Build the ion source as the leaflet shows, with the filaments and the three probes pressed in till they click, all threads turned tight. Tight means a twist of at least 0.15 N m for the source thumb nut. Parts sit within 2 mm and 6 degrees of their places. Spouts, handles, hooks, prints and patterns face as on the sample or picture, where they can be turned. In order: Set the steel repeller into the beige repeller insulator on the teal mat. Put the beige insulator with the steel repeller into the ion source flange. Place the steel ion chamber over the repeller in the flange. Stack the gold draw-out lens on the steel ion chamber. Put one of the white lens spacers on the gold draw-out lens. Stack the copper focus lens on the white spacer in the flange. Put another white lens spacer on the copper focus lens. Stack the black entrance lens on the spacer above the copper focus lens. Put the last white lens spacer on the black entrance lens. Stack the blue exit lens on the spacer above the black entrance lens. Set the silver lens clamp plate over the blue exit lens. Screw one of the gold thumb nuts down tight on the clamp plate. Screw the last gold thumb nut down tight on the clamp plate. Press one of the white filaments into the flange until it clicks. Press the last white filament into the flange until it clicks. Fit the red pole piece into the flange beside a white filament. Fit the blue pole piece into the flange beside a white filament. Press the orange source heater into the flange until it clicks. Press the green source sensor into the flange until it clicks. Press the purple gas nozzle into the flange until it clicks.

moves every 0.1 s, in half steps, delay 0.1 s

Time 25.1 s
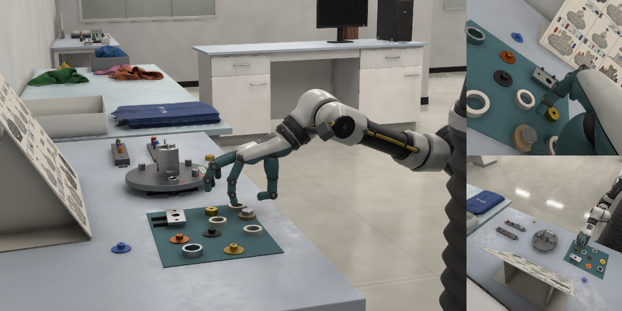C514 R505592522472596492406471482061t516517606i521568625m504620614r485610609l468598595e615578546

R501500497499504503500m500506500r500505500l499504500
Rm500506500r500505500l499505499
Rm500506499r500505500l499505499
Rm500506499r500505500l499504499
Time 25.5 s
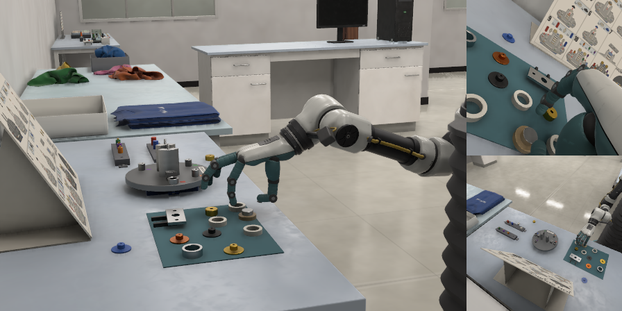C514 R505593522469595492406468487065t516517606i521568625m504628614r485618609l467604595e617579543

R502506499m500506498r500505499l499504499
R501514497m500506498r499506499l499504499
R503522498m500506498r499506498l499504499
R502520496m500505498r499505498l499504498
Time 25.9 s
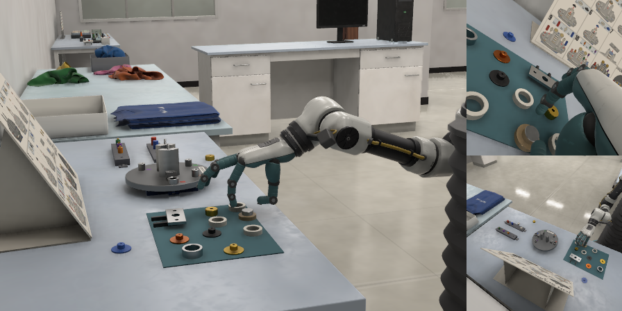C514 R505594522468595492406468487069t516517606i521568625m504636612r484625609l465611593e618579543

R502520499m500505497r500505498l499504498
R501516497m500505497r500505498l499504498
R502510499m500505497r500505498l499504498
Rm500504498r500505498l499504497
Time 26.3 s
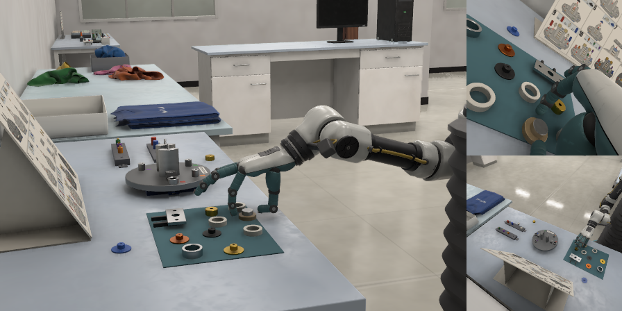C514 R505599522469595492406468487073t516517606i521568625m504644609r484632606l464616591e619579542

Rm500504497r499505497l499504497
Rm500504497r499505496l499504497
Rm500504497r499505496l499503497
Rm500504497r500504497
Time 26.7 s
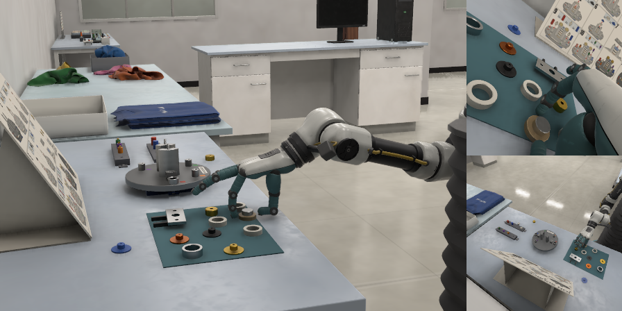C514 R505599522468595492406468487076t516517606i521568625m504649605r483639602l462622587e620579542

R499498498r500504497
hold
R499498498
hold
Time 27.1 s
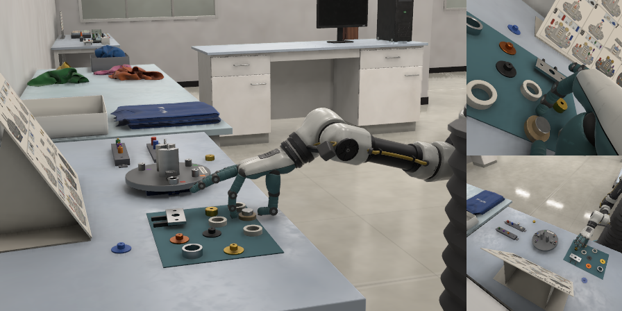C514 R505599522468595492406468487078t516517606i521568625m504653602r482645598l462623585e619579542

hold
Ri501492500
Ri501491500
Ri500490499
Ri499488497
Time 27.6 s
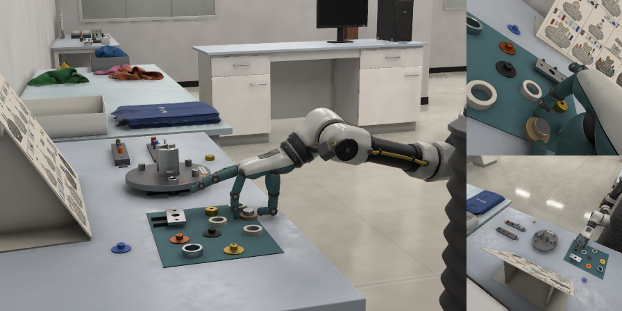C514 R505599522468595492406468487075t516517606i522561626m504653602r482645598l462623585e619579542

Ri498487496
hold
Rt500501500
hold
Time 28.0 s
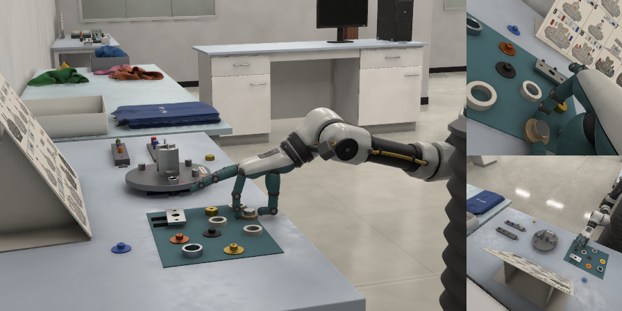C514 R505599522468595492406468487074t516516607i521557625m504653602r482645598l462623585e619579542

Ri500490497
hold
hold
hold
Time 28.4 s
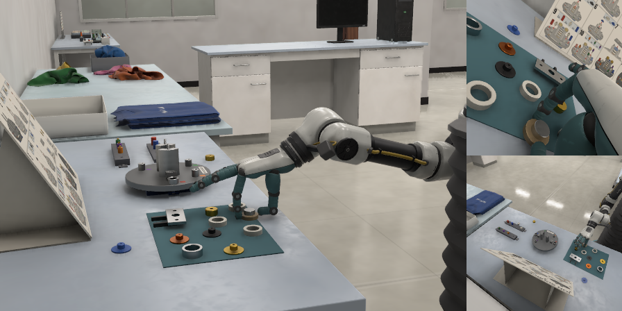C514 R505599522468595492406468487074t516516607i521557626m504653602r482645598l462623585e619579542

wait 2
R501498497
R501492497
R501480497
R497466499
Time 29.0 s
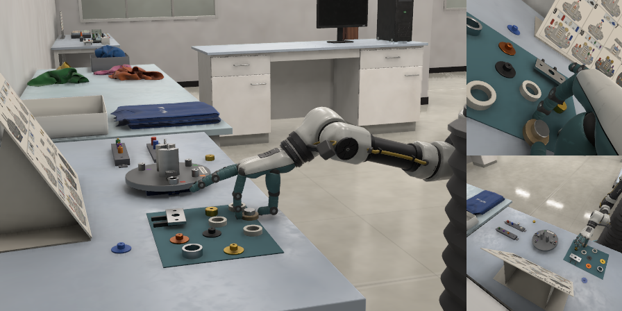C514 R505599522469595492406468487074t516516607i522557626m504653602r482645598l462623585e619579542

R494454506
R476452530
R456450554
R441452572
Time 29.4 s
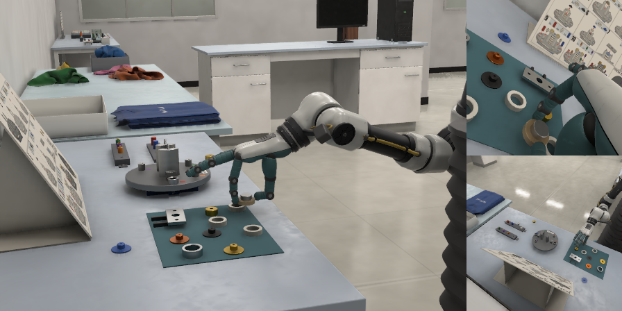C514 R502591526468595492406468487074t516516607i522557626m504653602r482645598l462623585e616578547

R438454579
R436454580
R436452580
R438454579
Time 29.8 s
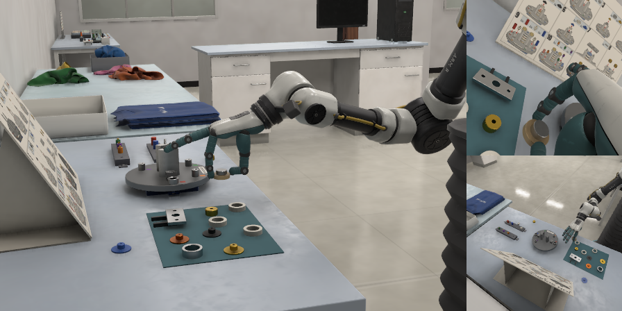C514 R490583541469595492406468487074t516516607i522557626m504653602r482645598l462623585e604567567

R438452579
R438454579
R436452580
R438454579
